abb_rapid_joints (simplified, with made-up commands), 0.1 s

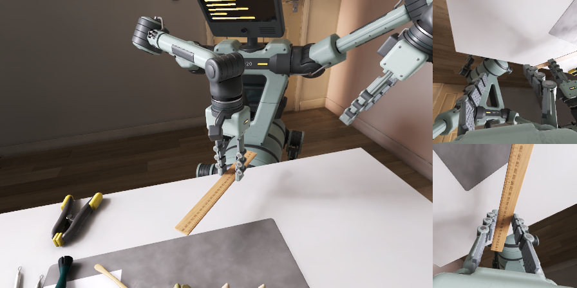R joints 116 4 -112 67 -58 84 -110, 602 47 86, 0 0 -100, -25 -97 0, 33. L joints -36 131 40 75 150 -102 77, 507 310 217, -23 -41 -88, 86 -50 1, 82. Torso joints 186. Camera 1100 192 476, -81 -28 -52, -29 95 -7
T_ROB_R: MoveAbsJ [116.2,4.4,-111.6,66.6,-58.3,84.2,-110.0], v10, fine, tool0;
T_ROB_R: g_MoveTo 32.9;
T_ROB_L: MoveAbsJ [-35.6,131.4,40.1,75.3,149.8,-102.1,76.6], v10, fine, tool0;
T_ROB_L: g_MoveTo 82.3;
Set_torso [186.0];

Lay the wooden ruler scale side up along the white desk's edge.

T_ROB_R: MoveAbsJ [116.5,6.9,-113.2,67.5,-58.2,83.6,-102.7], v150, fine, tool0;
T_ROB_R: g_MoveTo 19.7;
